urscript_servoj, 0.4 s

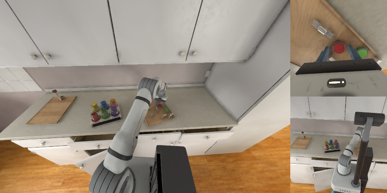R joints 111 58 69 0 54 0, -184 -629 35, 0 1 -100, -93 36 0, 64. Torso joints 587. Base. Head -87 41. Camera -72 65 742, 4 -75 -66, -100 -5 0
servoj([1.9404, 1.0156, 1.2025, -0.0013, 0.9362, -0.0030])
rq_move(108)
set_torso([0.587])
set_base([0.000, 0.000, 0.0000])
set_head([-1.5173, 0.7142])

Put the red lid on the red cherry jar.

servoj([1.9411, 1.0199, 1.2026, -0.0012, 0.9315, -0.0037])
rq_move(163)
set_base([0.000, 0.000, 0.0001])
